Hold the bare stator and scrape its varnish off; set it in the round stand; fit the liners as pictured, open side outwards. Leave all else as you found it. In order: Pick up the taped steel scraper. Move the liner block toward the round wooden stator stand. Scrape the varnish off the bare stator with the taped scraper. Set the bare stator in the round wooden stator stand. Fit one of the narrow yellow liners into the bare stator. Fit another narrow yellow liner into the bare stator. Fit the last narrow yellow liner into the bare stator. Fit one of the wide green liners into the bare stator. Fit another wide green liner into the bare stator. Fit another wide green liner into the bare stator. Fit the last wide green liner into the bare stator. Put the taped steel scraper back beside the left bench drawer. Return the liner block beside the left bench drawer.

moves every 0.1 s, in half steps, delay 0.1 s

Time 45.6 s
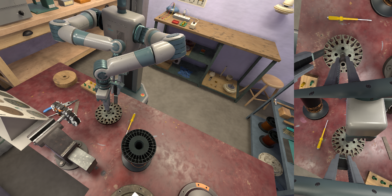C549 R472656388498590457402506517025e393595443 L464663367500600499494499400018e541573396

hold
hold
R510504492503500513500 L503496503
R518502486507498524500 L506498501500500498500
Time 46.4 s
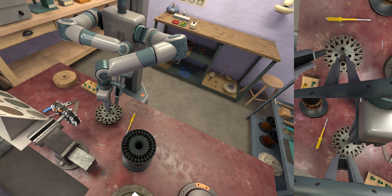C549 R475656387488590459401494516025e403592442 L465663367499600500488500401018e543573396

R477502509502484500500 L500496502499604498500e498522491
R477502511502482500500 L500496502500624500500e502522492
R474500513501480502500 L501496502500634500500
R475500511501480502500 L500496502500640500500
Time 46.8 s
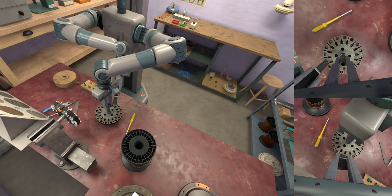C549 R472656387491590458400494508025e398592442 L465663367500600500438500422018e543576395

R473502510502480500500 L500496502500640498500e500524492
R473500508502478500500 L498498500500640500500
R471502508502478500500 L498498501500640500500e499520494
R472500506502478500500 L500498502500640500500
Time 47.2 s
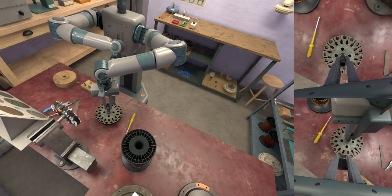C549 R468656389496590457400494497025e392592443 L465663367500600500401500486018e544579394

R472500506502480500500 L500498502500642500500
R472500504501480502500 L501498502500642500500e499522494
R473500502500480502500 L501498502500642500500
R473500502500480502500 L501498502500640500500e501516496
